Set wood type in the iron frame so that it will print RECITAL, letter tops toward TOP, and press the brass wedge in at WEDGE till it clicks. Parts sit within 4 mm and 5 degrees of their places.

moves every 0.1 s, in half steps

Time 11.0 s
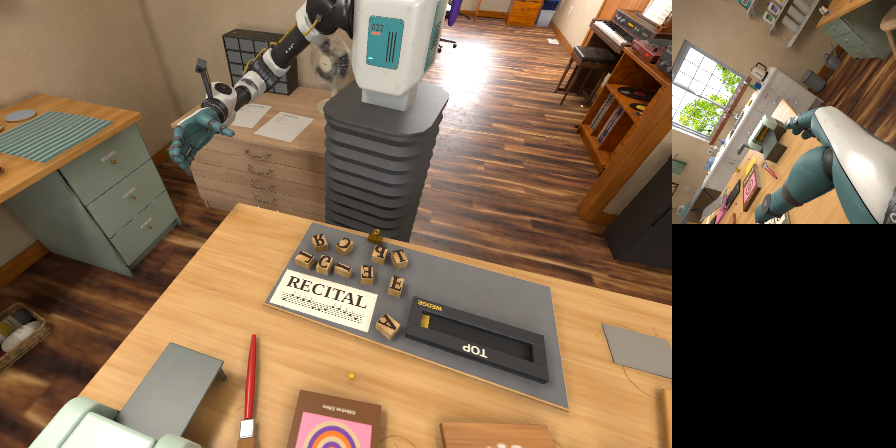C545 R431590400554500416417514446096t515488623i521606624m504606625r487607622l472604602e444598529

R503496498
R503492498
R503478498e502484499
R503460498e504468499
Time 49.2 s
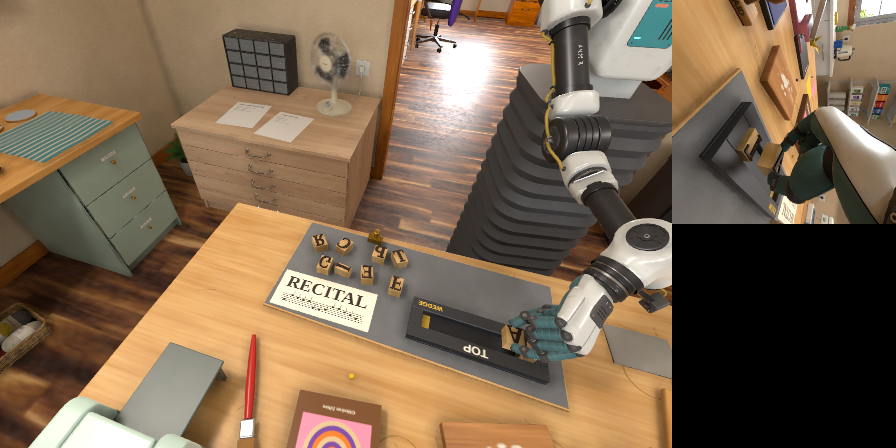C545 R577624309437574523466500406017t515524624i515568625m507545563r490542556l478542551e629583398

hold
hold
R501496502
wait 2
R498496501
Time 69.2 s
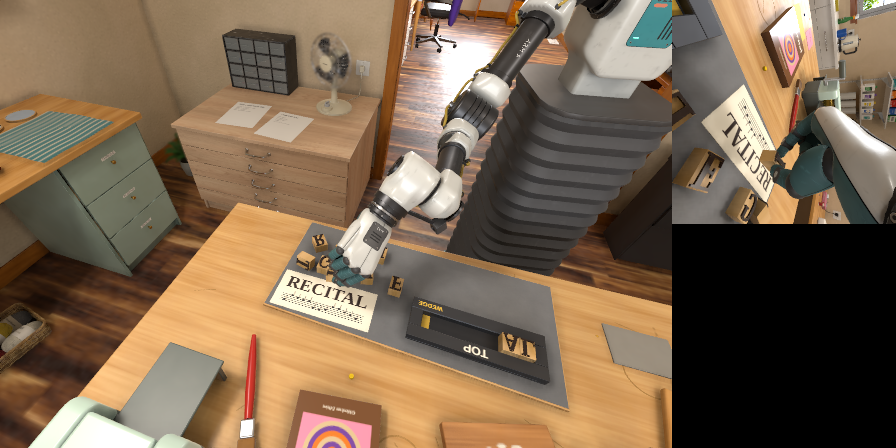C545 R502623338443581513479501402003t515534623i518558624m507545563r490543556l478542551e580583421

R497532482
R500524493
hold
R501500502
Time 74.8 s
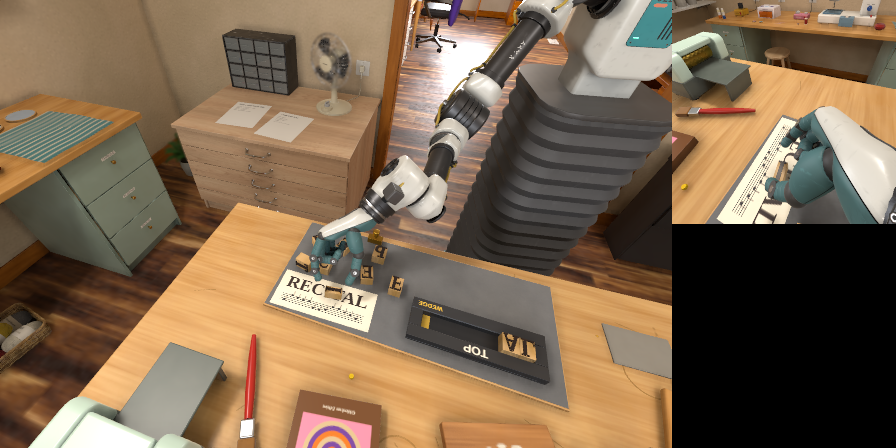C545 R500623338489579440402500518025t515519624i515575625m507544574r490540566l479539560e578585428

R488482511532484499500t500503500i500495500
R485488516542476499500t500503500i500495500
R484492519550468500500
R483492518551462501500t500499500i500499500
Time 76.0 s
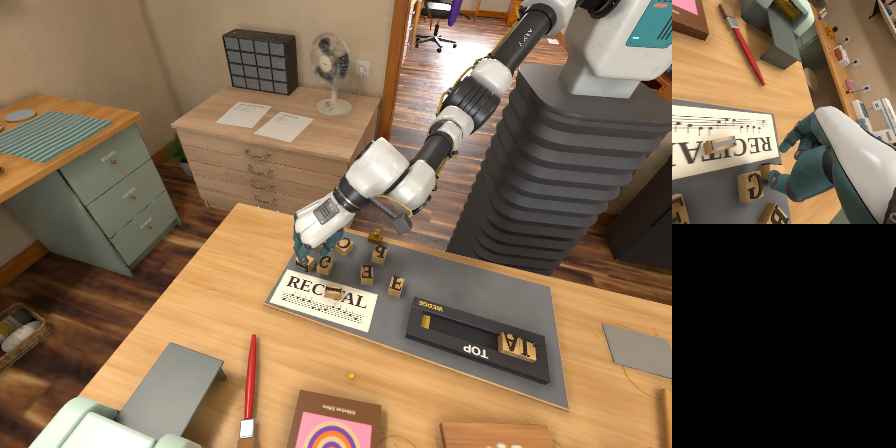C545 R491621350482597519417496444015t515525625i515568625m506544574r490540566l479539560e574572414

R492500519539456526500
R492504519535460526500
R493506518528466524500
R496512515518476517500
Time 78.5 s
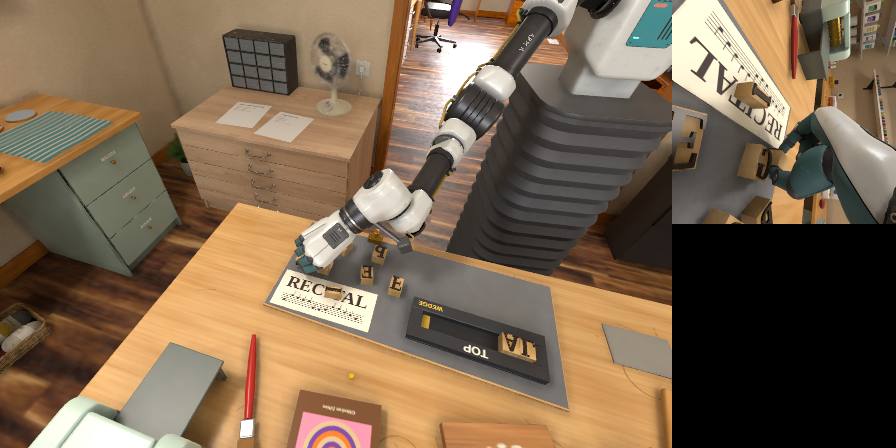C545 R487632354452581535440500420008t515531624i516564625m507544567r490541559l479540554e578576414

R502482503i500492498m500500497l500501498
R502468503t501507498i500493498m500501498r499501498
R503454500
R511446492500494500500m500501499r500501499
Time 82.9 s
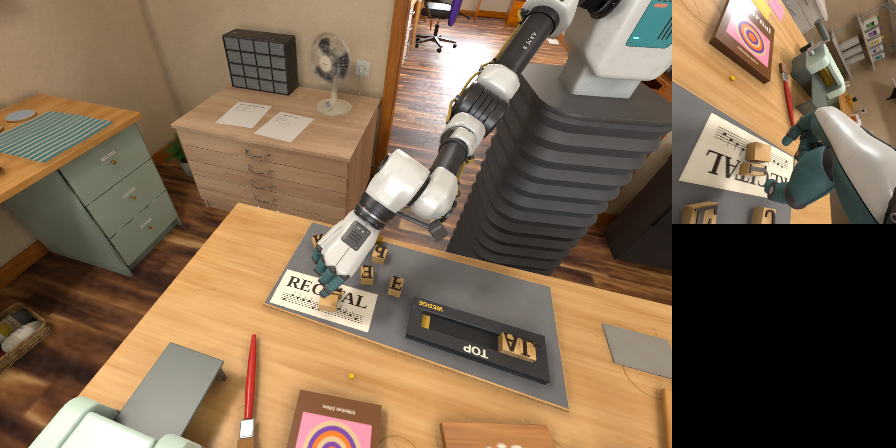C545 R501622335473596511443493418031t515515624i515579625m507544574r490541565l479539559e578574411

R498494504474548472500
R498496507472548473500
R498494507471548474500
R499496508470548477500
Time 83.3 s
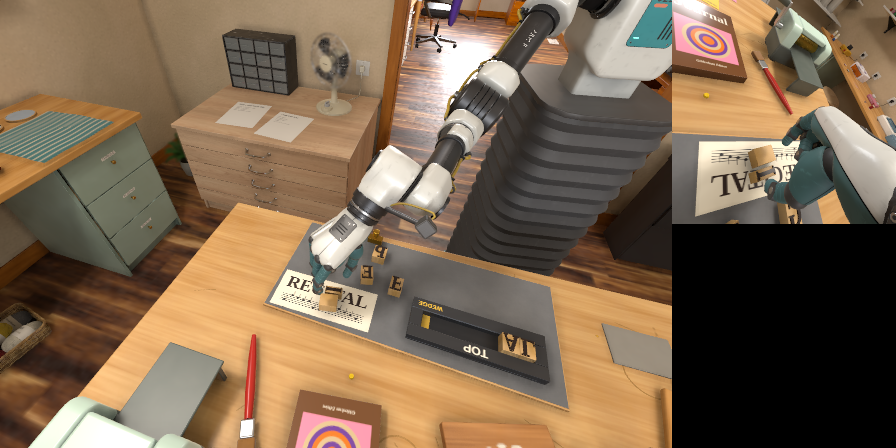C545 R500622335494600498418494443031t515515624i515579625m507544574r490541566l478539559e577573411

R499494508469550478500
R500494507468550481500
R502496509467548482500
R503498508465548486500
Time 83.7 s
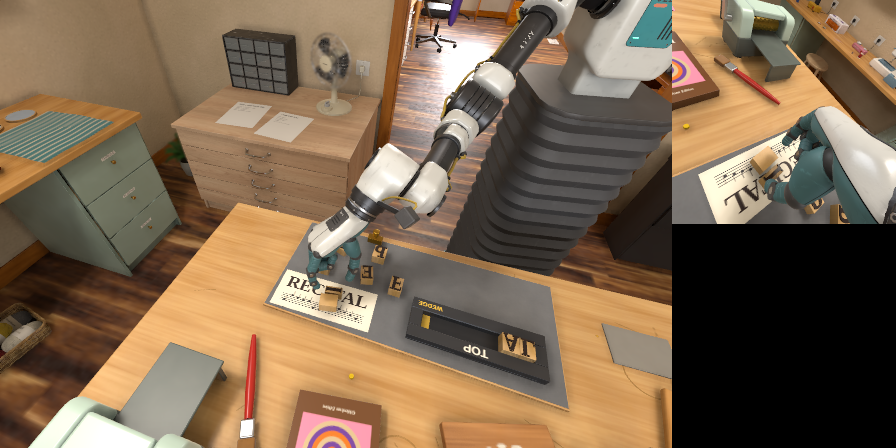C545 R500622335502598480404496471031t515515624i515579625m507544574r490541566l478539559e576575414

R502500509461548492500
R503498508458546494500
R503500508458540497500
R505500506460534500500
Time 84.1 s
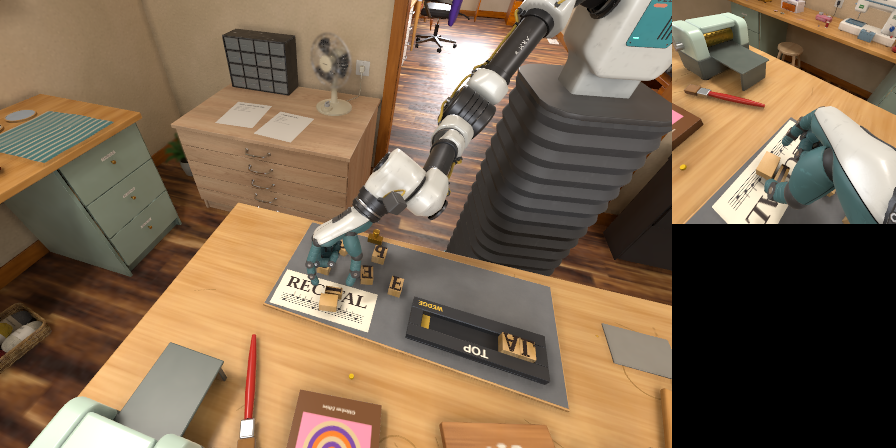C545 R500622335496587451400499506031t515515624i515579625m507544574r490541566l478539559e577581421

R505508506467524500500
R506512505477514500500
R505512506488506501500
hold
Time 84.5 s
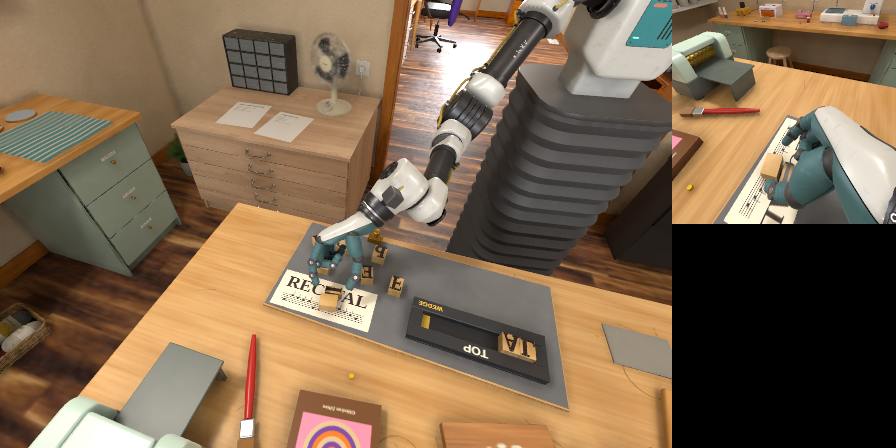C545 R500624336490578438402501517031t515515624i515579625m507544574r490541566l478539559e579585426

hold
hold
R502508499500502500500i500499500
R502520499t500505500i501495500
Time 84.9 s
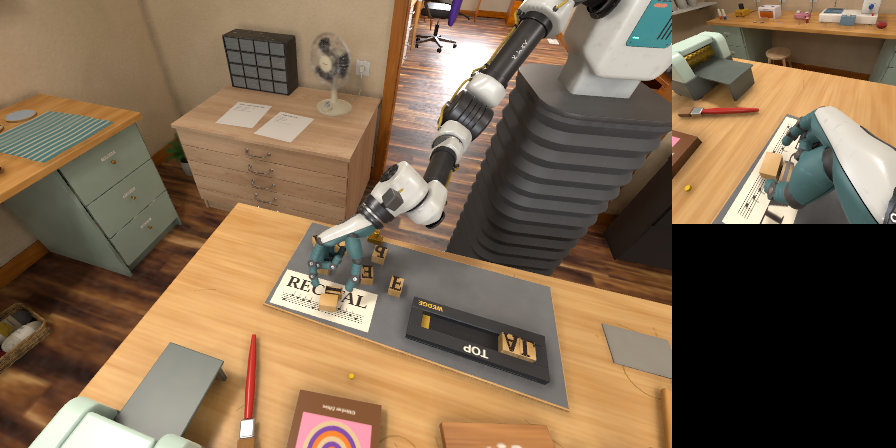C545 R500626335489578438402501518031t515515624i515579625m507544574r490541566l478539559e580585425

R502528499500502503500t500503500i500496500
R503524500t500506500i500495500
R503518500t500499500i499500500
R503510500500500500500t500506499i501494499r500500499
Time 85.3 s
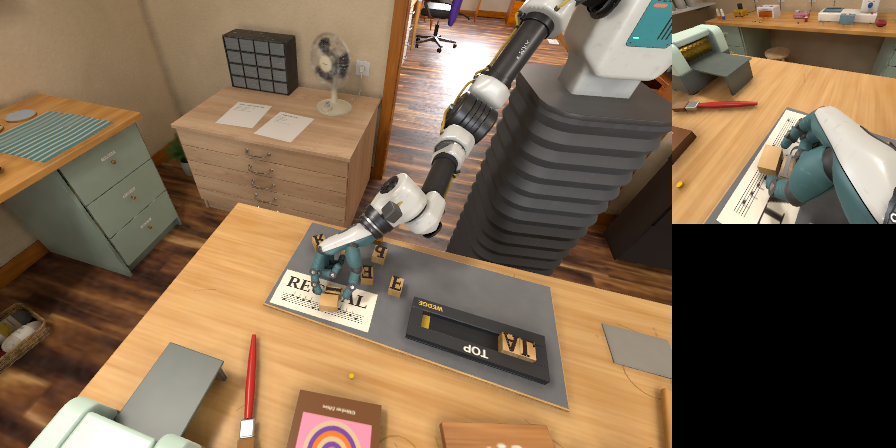C545 R500631335488578438402500519025t515519624i515574625m507544574r490541566l478539559e581585423

R502504503t500499500i500501500r500500501
hold
hold
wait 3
Rt500505500i500495500
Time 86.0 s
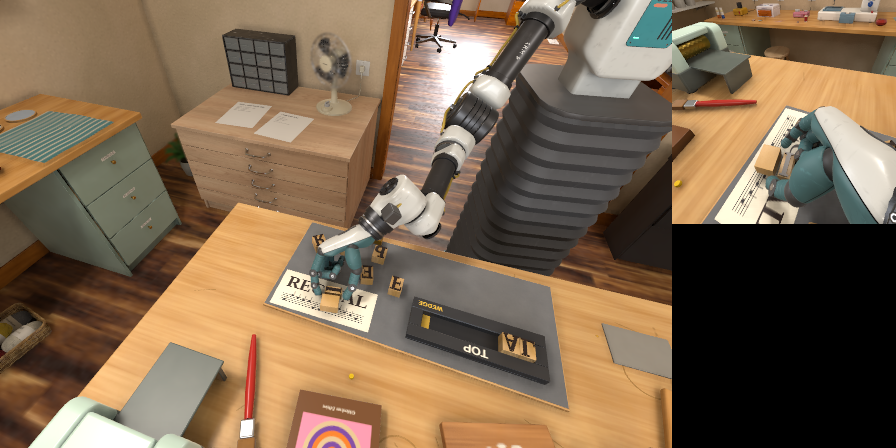C545 R500632335488578438402500519025t515519624i515575625m507544574r490541566l478539559e581585423

Rt500502500i500498500
Rt501506499i501494499m500500499r500500498l500500499
Rt500503500i500495500m500500501r500499500l501500500
Ri500496500
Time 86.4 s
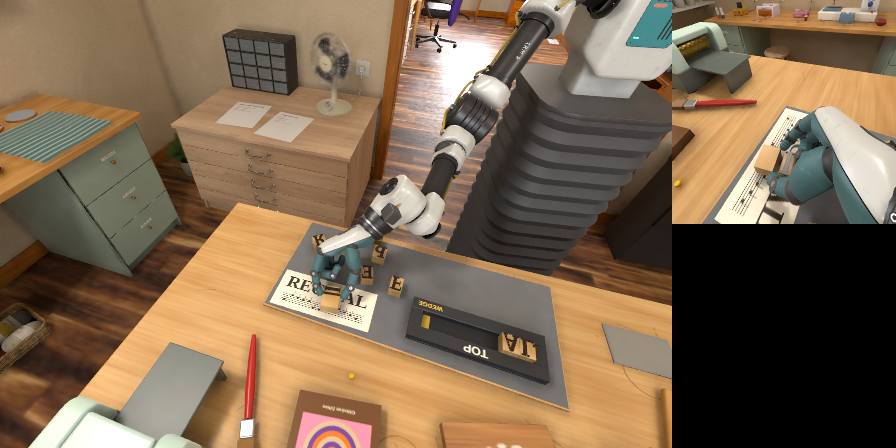C545 R500632335488578438402500519019t515523624i515571625m507544573r490541566l478539559e581585423

Rt500502501r500500501
Rt500503500i500496500
Rt500503500
Ri500498500
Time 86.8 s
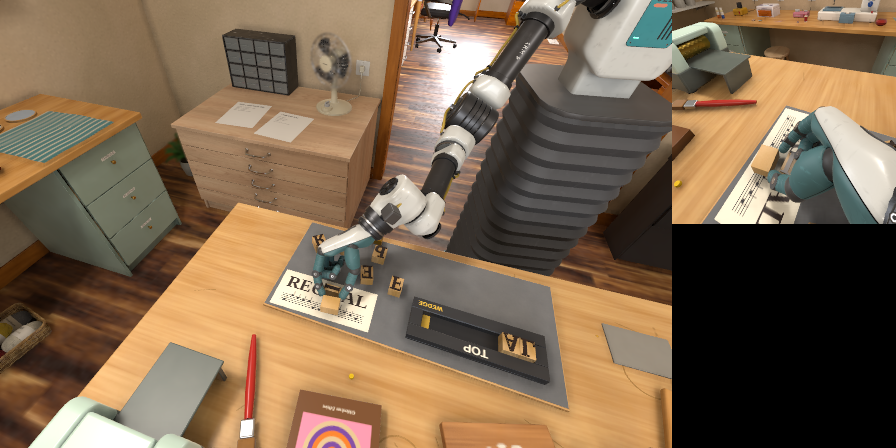C545 R500632335488578438402500519013t515527624i515566625m507544574r490540566l479539559e581585423

Rt500508498i501494498m500500498r500500498l500500499
Rt500501500i500498500m499500500r500500499l500500501
Rt500505499i501494499m500500498r500500498l500500499
Rt500508498i501491498m500500497r500500497l500500497
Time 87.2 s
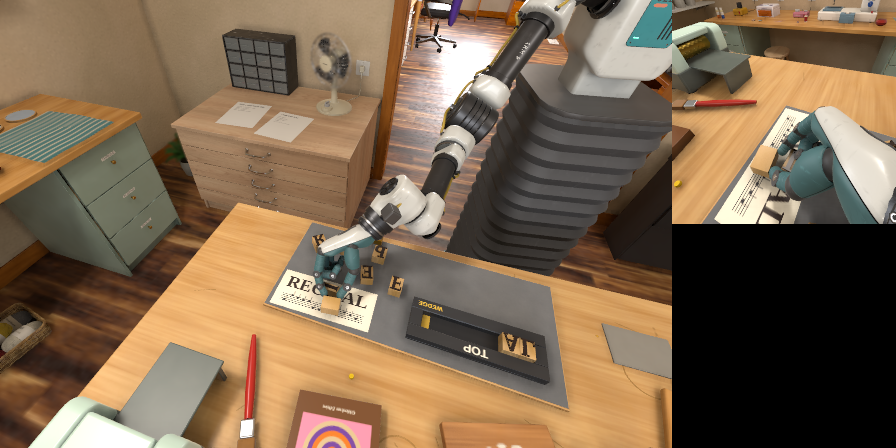C545 R500632335488578438402500519007t515530623i516562625m506543574r490540565l479539559e581585423

Rt500501500i499500500m500500501r500500501l500500501
Rt500496501i499506501
R503488500m500500502r500500502l500500502
R503478500m500500501r500500501
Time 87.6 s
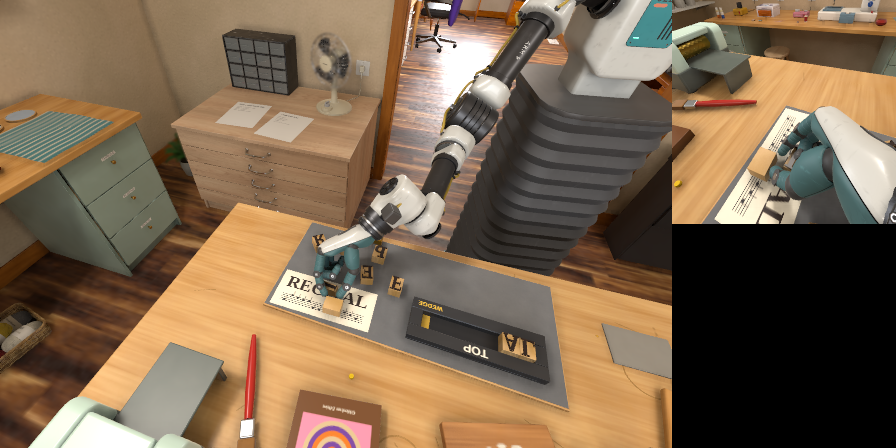C545 R500631335488578438402500519008t515530624i515563625m506544574r490540566l479539560e581585423

R504462502
R508454501500498500500
R527450492502482499500
R550456483505466496500
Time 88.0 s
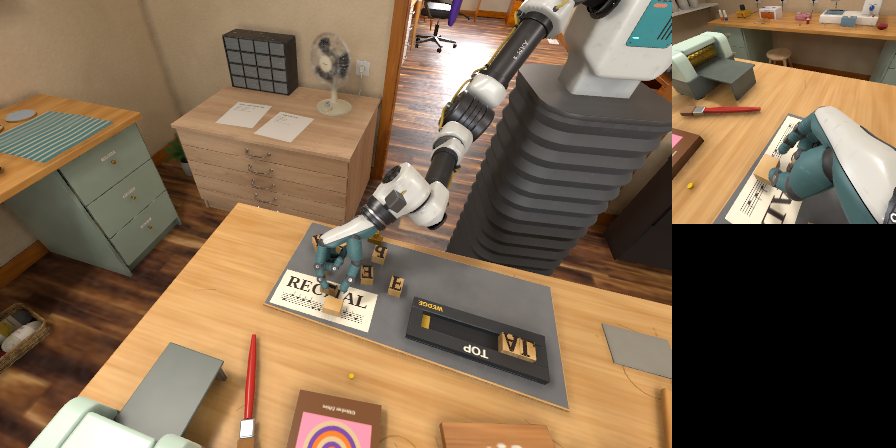C545 R502624335491578438401500515010t515529624i515565625m506543575r490540566l478539560e580585426

R572470476506450495500
R584484472505442496500
R587494469500438497500
R587496469499438498500
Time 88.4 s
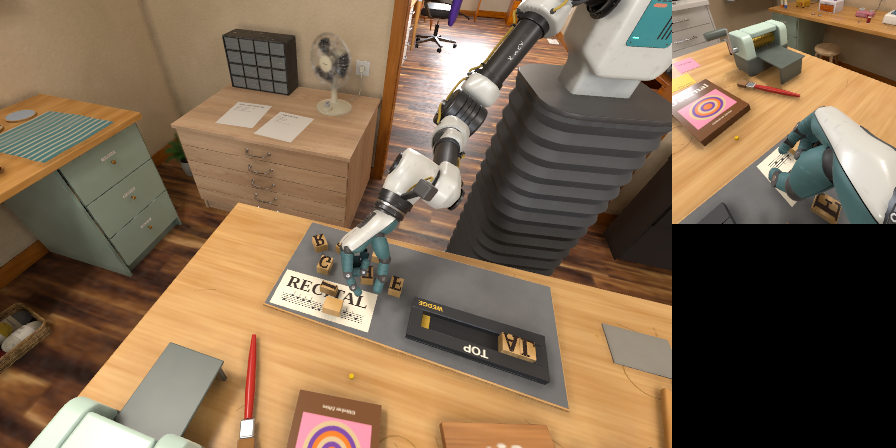C545 R516621330512580441401502484010t515529624i515565625m506543575r490540566l478539559e579587432

R590496467497438500500
R596496465496438501500
R600496463496438501500
R602494463497438500500
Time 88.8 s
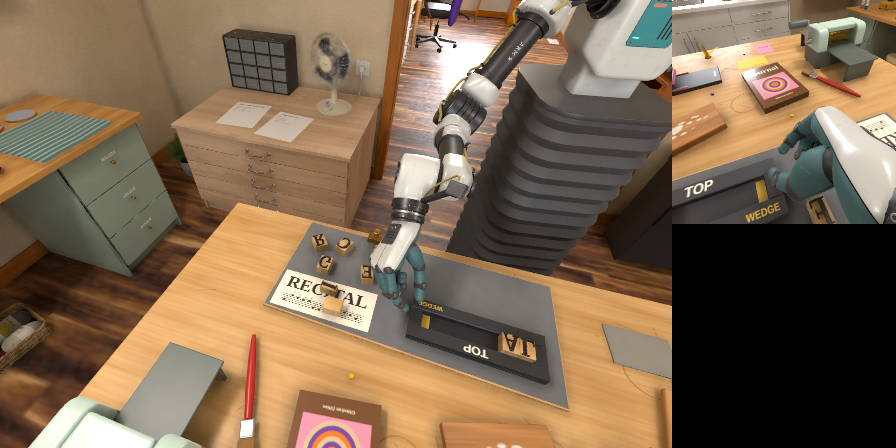C545 R537621323538579451420502441010t515529624i515565625m506543575r490540566l478539559e579587432

R603494460497438500500
R600496460494438499500
R591500464494444499500
R578504471496454501500
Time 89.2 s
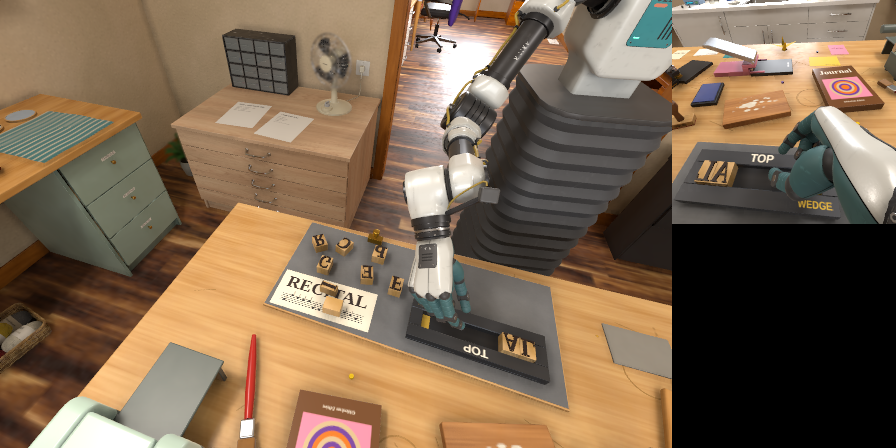C545 R557621316555578469451500413010t515529624i515565625m506543575r490540566l478539559e582585423

R554510482498470501500
R531514492502484499500
R512510499
hold
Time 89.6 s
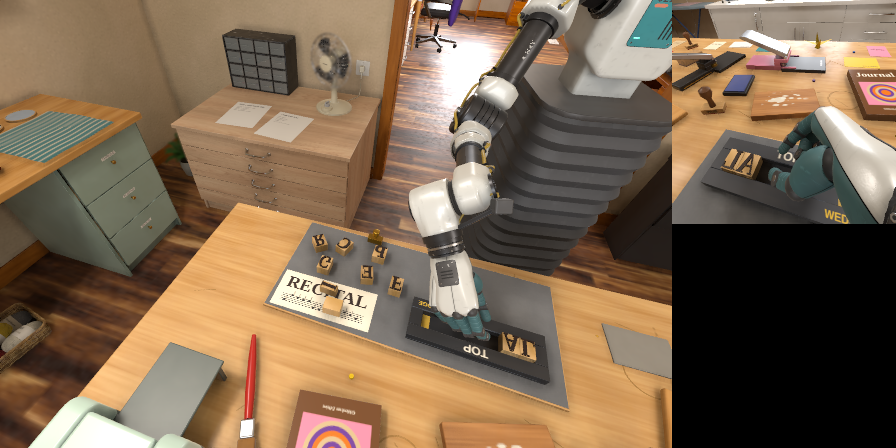C545 R564624313559578477464500407010t515529624i515565625m506543575r490540566l478539559e584584418

R502498503
hold
hold
hold
R495490504498504501500t500493500i500507500
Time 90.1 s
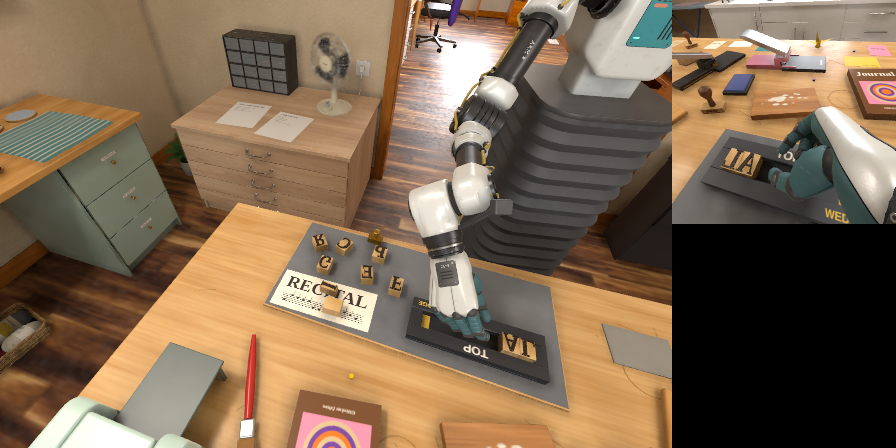C545 R564624313559578477463500407010t515529624i515565625m506543575r490540566l478539559e584584418

R485482506498510501500t500486500i500514500
R467482512501522502500
R450486520504536502500
R430492527504550502500
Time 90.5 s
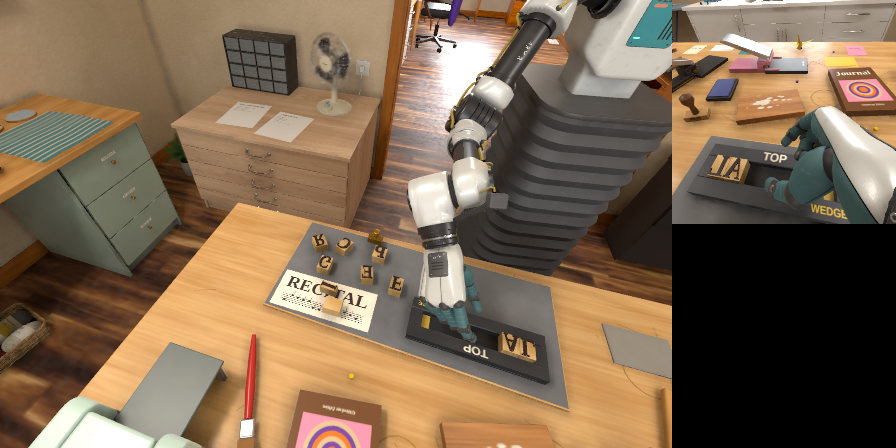C545 R558622315554578470451500413030t515516624i515578625m506543575r490540566l478539559e583585422

R418494531504560502500
R411496532504564502500
R411496532502566503500
R410496530502566503500
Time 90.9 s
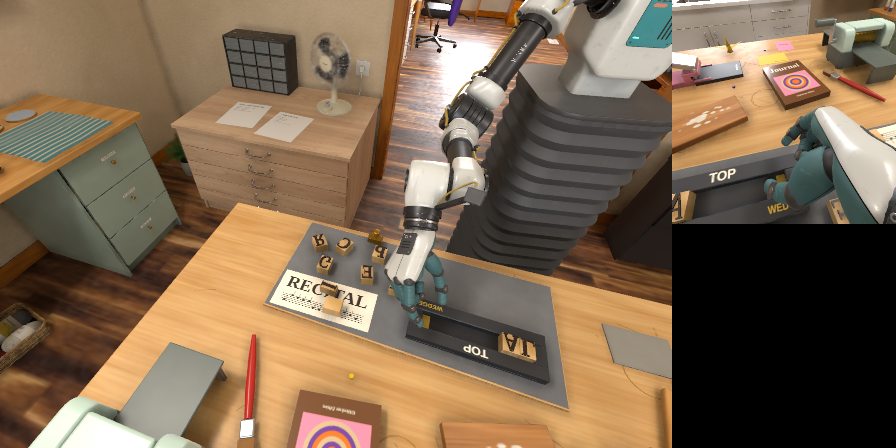C545 R542622320539580454423502436031t515515624i515579625m506543575r490540566l478539559e582588429

R412498529502566503500
R413498528504568502500
R418496527504568502500
R416496525502568503500
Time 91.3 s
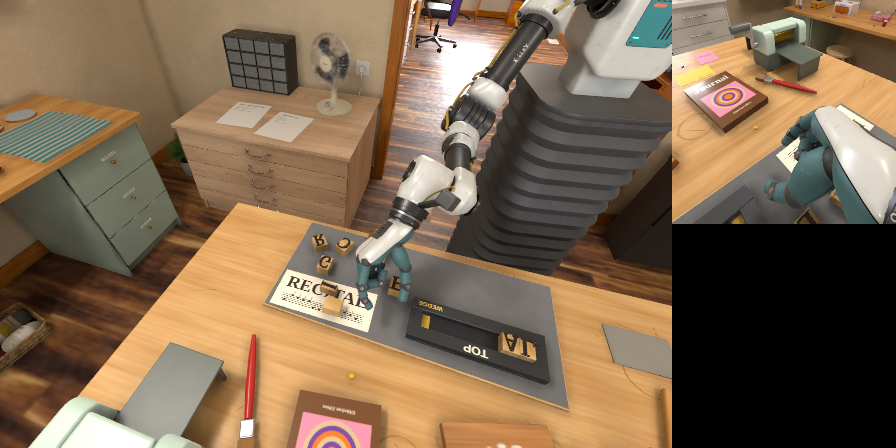C545 R521622325511581443402501482031t515515624i515579625m506543575r490540566l478539559e583588427

R420498523501566504500
R428502521500560503500
R437504520500552503500
R454508515501538502500
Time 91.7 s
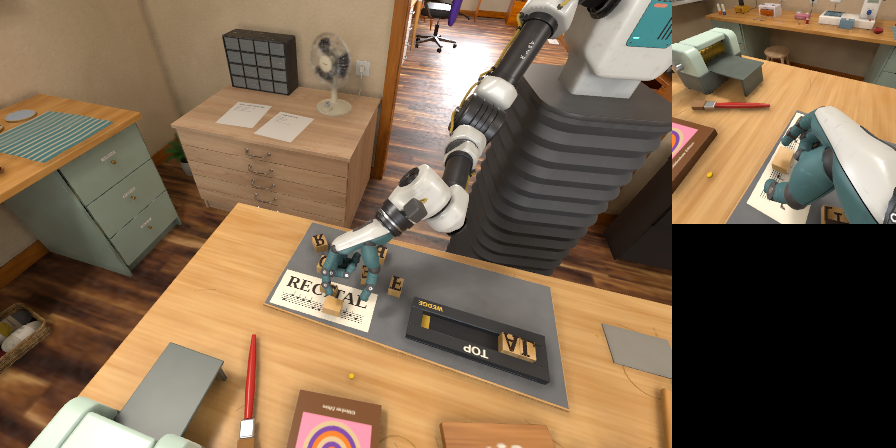C545 R505622329486581443403499523031t515515624i515579625m506543575r490540566l478539559e584583417

R474514509503524498500
R492510506503512498500
hold
hold
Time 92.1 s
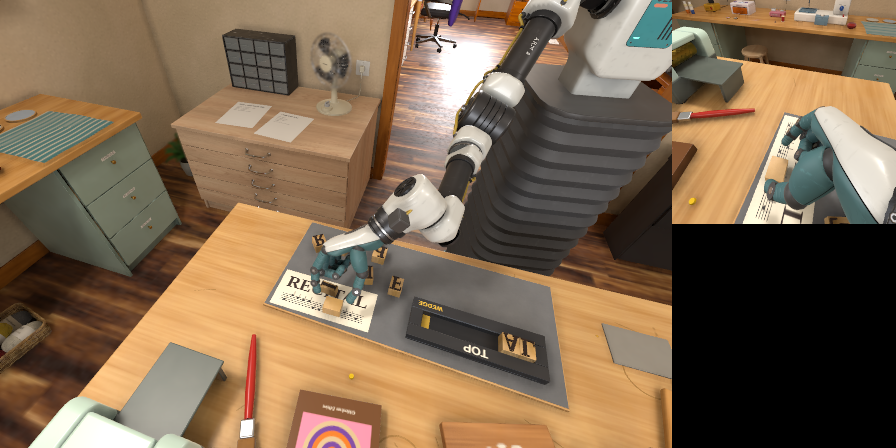C545 R501625330481582446406500534031t515515624i515579625m506543575r490540566l478539559e584579412

hold
hold
hold
R504508502498494501500t500503500i500498500
R502520503498490501500t500507500i500494500m500500498r500500499l500500499
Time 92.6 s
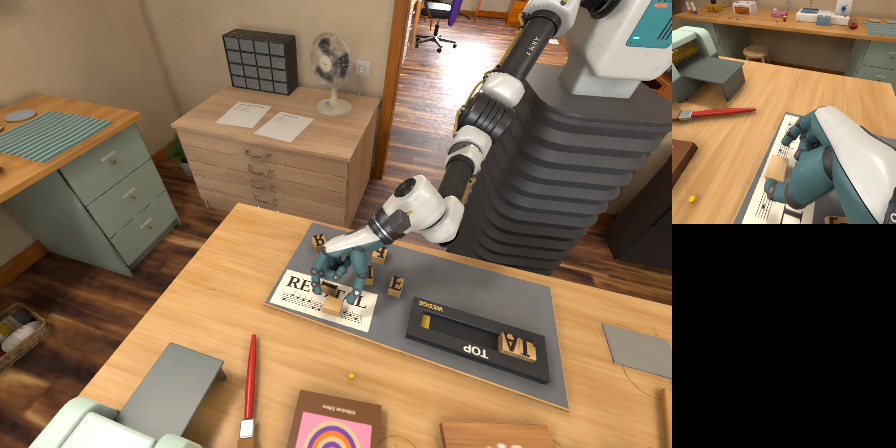C545 R501626331482582446405500531029t515516624i515578625m506543575r490540566l478539559e584580412

R501528504t500502500i500498500m500500499r500501500l501500500
R501524502t500507500i500494500m500500499r500500499l501500499
R504518502499498498500t500501500i500498500m500500501r500500501l501500500
R504512502t500507499i500493499m500500499r500500498l500500499
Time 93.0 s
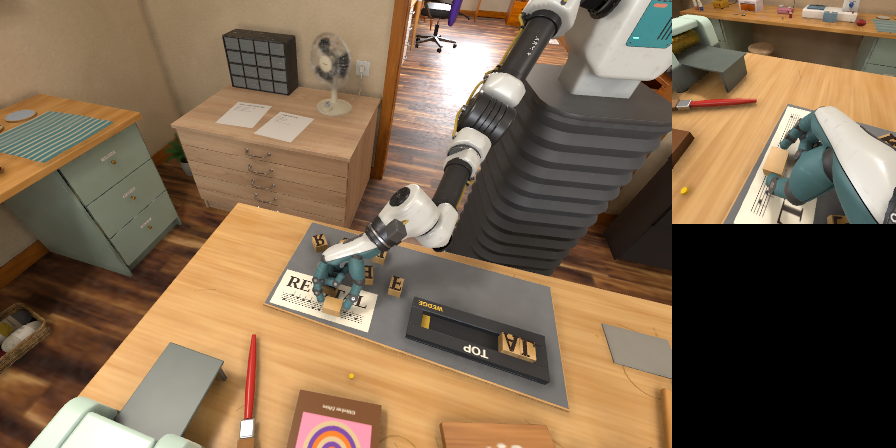C545 R501632331484582445404500529021t516522624i515572625m506543574r490540566l479539559e584579411

Rt500497500i500503500m500500501r500500501l500500501
hold
Rt499495501r500500501
hold
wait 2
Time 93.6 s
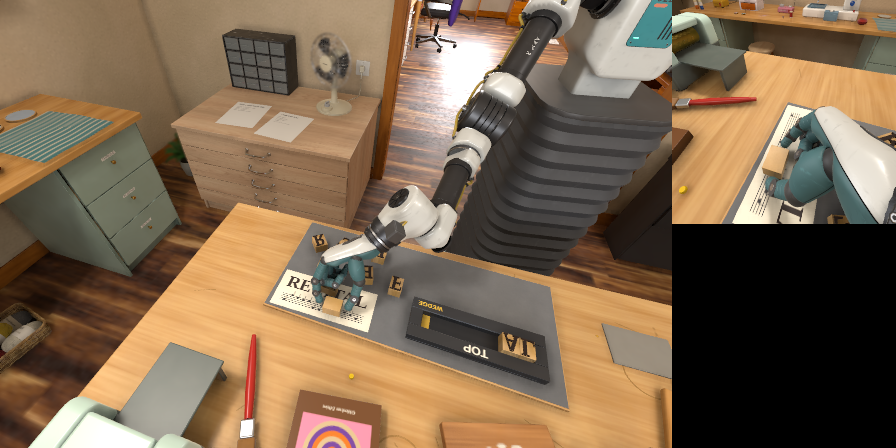C545 R501632331484582445404500529026t515518624i515575625m506543574r490540566l479539560e584579411

hold
R502494503
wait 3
Rt500507500i499489500
hold
Ri500494500
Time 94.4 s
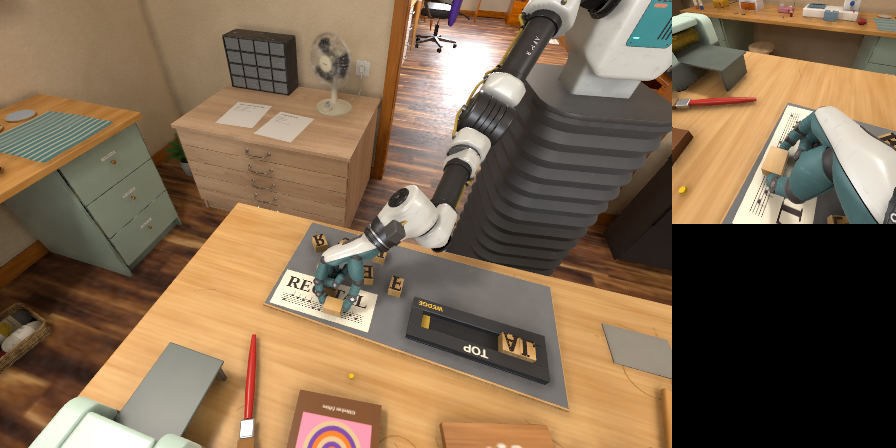C545 R501632331484582445404500529019t515522625i514568626m506543574r490540566l479539560e584579411

Rt500502500
Rt501508498i502493498m500500499r500500499l500500499
Rt501515496i502486496m500500497r500500497l500500497
Rt501518495i502483495l501500497
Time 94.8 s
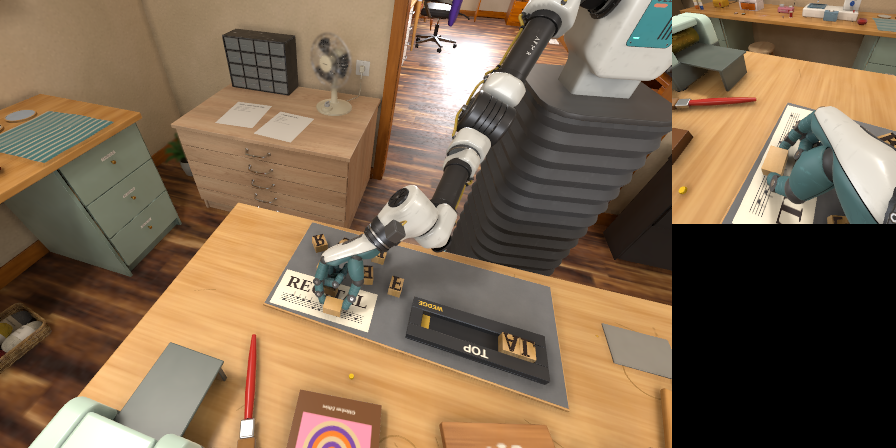C545 R501632331484582445404500529017t515524624i516568625m507544573r490540565l479539559e584579411

Rm500500497r500500497
R504490502m500500497r500500497l501501497
R504482502t502516496m500500497
R504468505m500500497r500500497
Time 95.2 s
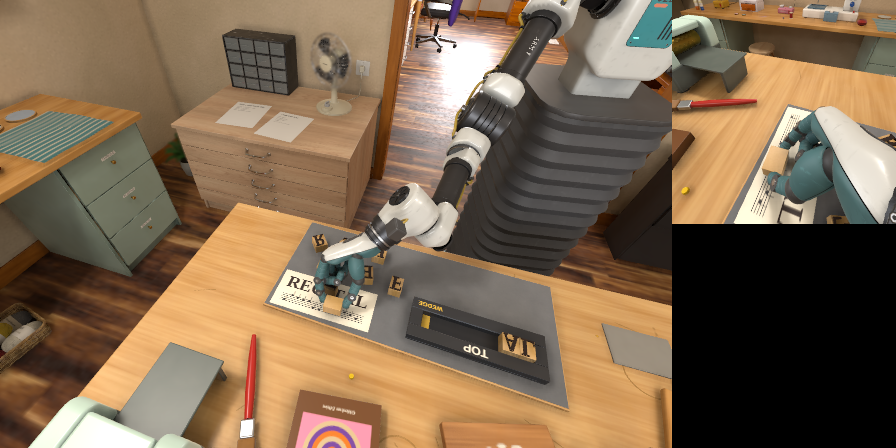C545 R501630331484582445404500529016t515524624i515568625m507544569r490540561l479540555e584580412

R504458505m500500497r500500497l500500498
R517448502510500500500
R542442503523498498500m500500497r500501497l500500498
R571450504539492496500
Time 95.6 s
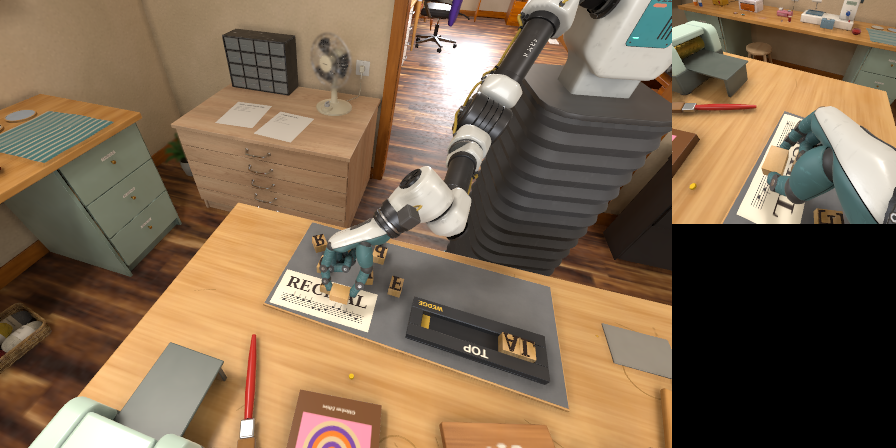C545 R504622331484585450404499529016t515524624i515568625m507544566r490540559l479540553e584581414

R592468509551486494500
R601484511558480494500m500501498r499501499l500501499
R602494513560478493500
R600496513560476493500
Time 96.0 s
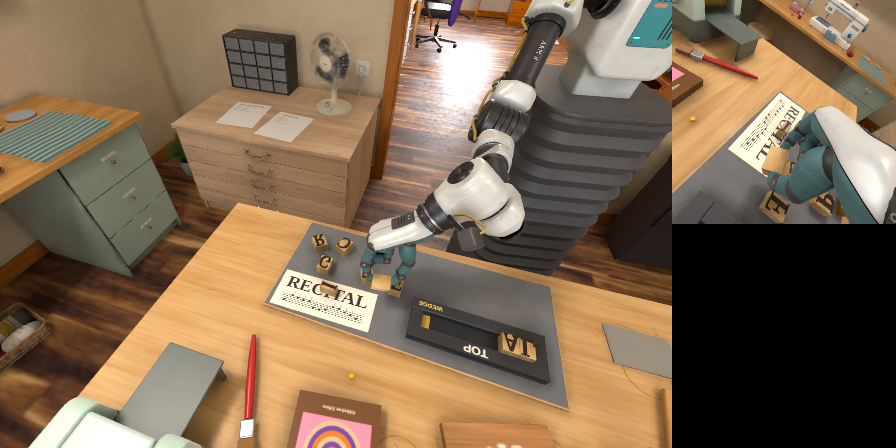C545 R525619335492599488401494514017t515524624i515568625m507545563r490541557l478541552e592583409

R598496511561474494500r500501499l500501499
R597498512559472495500
R596498511556472498500
R594500512556472501500
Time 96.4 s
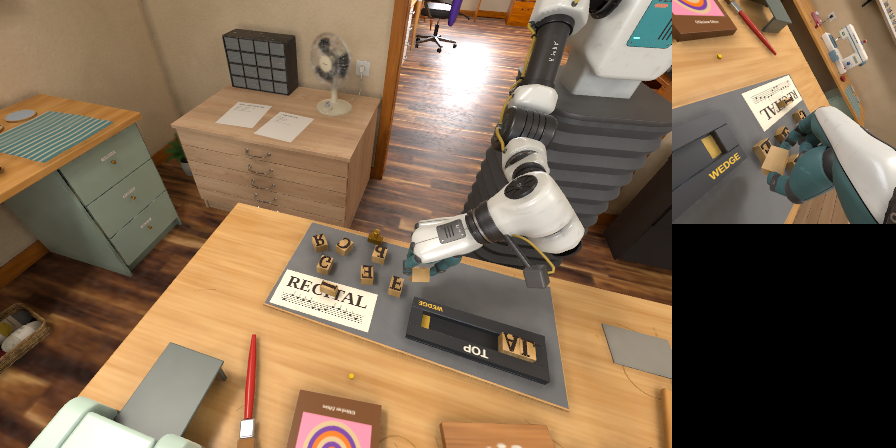C545 R544619339493596526400495493017t515524624i515568625m507545563r490542556l478542551e603582402

R596500511557470502500
R596500511556470505500
R596500511555470506500
R598506514555470506500
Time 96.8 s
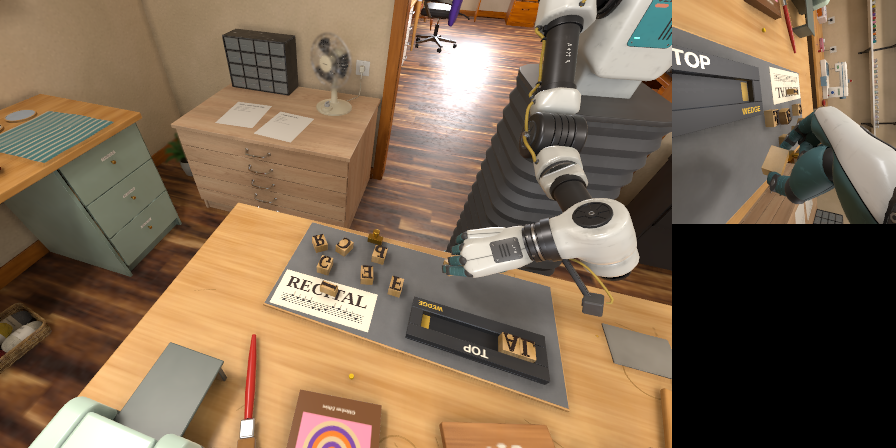C545 R562619342481579558404498471017t515524624i515568625m507545563r490542556l478542551e616582398

R601514514554468509500
R589528515546470511500
R567540512530476510500
R539542508516484511500
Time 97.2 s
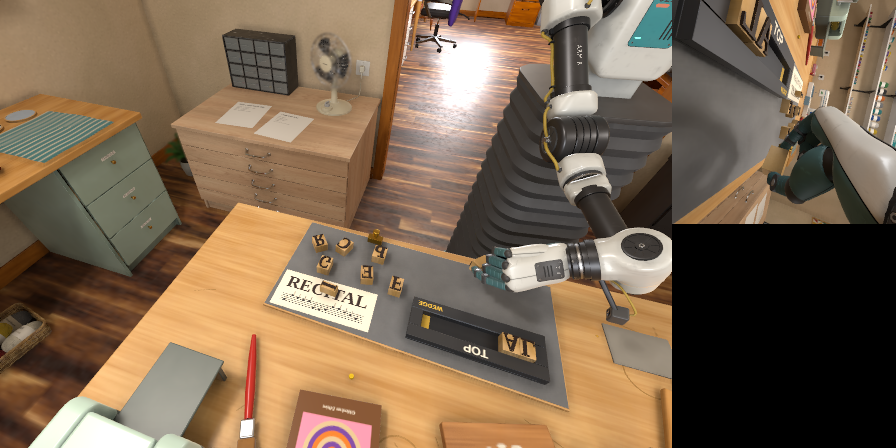C545 R577625345464559572411502454017t515524624i515568625m507545563r490542556l478542551e628584399

R519536506506490508500
R507522502499494506500
hold
R504500502
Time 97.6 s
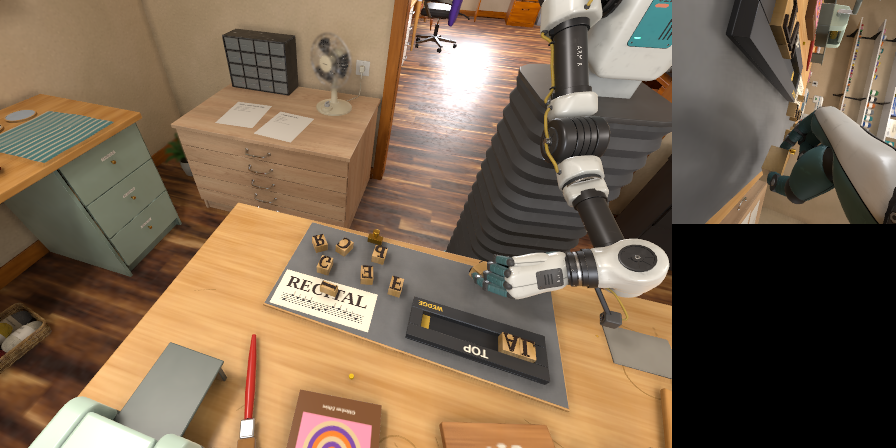C545 R578629345459557571413500450017t515524624i515568625m507545563r490542556l478542551e630585400

hold
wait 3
R501498502
hold
hold
